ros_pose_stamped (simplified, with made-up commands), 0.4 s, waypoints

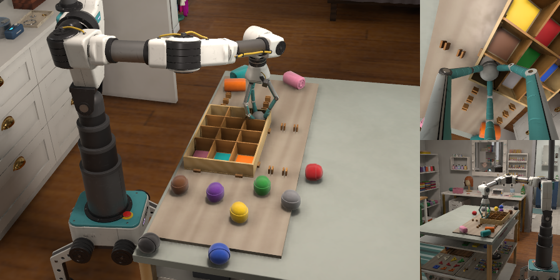R 616 -15 64, 1 0 -100, -99 17 0, 39, tips 0 -25 199, 22 13 199, -23 13 199. Base. Camera 668 -1788 1158, -11 82 -56, 99 10 -4
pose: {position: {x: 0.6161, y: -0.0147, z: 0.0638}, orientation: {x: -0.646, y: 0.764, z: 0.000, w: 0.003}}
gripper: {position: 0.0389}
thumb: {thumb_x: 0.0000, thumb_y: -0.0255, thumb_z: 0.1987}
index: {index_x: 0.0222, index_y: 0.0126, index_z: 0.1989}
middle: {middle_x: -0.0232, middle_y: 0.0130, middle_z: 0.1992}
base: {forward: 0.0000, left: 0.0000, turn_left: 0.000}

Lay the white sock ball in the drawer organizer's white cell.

pose: {position: {x: 0.6160, y: -0.0150, z: 0.0636}, orientation: {x: -0.646, y: 0.764, z: 0.000, w: 0.004}}
gripper: {position: 0.0450}
thumb: {thumb_x: 0.0000, thumb_y: -0.0287, thumb_z: 0.1987}
index: {index_x: 0.0255, index_y: 0.0141, index_z: 0.1989}
middle: {middle_x: -0.0249, middle_y: 0.0147, middle_z: 0.1995}
base: {forward: 0.0000, left: -0.0001, turn_left: 0.000}
